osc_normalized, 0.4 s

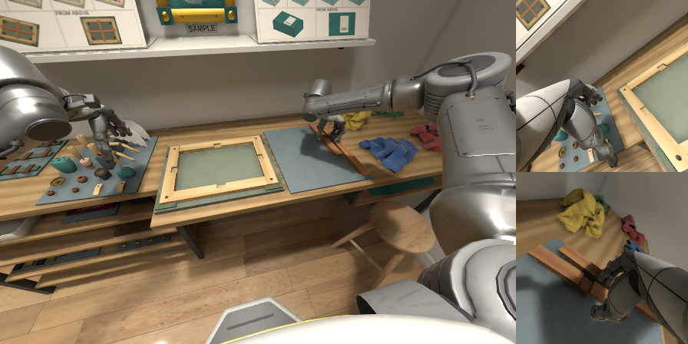R 704 -470 47, 0 3 -100, 2 -100 -3, 49, tips 13 18 134, 25 83 136, 7 84 135, -12 84 132. L 614 278 200, 0 0 -100, -100 0 0, 104, tips 9 10 133, 25 -112 135, 6 -113 135, -11 -113 131. Base. Head -13 46. Camera 134 -19 501, 67 -16 -72, -23 -97 0

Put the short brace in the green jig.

[0.001, 0.027, -0.035, 0.000, 0.000, 0.000, 0.06, 0.000, 0.000, 0.000, 0.000, 0.000, 0.000, 0.000, 0.000, 0.000, 0.000, 0.000, 0.000, 0.000, 0.000, 0.000, 0.000, 0.000, 0.000, -1.00, 0.000, 0.000, 0.000, 0.000, 0.000, 0.000, 0.000, 0.000, 0.000, 0.000, 0.000, 0.000, 0.000, 0.000, 0.000, 0.000, 0.000]
